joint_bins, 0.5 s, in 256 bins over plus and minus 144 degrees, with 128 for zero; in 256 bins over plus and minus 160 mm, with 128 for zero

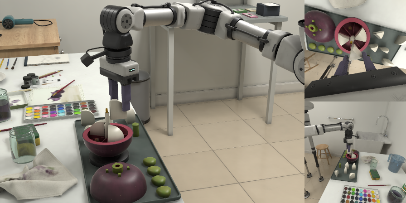R joints 50 102 -83 96 102 -96 9, 759 -7 152, 0 -1 -100, 63 -78 0, 41. Torso joints 524. Camera 694 1032 568, -2 -93 -37, -100 2 -1

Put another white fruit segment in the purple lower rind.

128 126 127 129 126 129 128 86 128
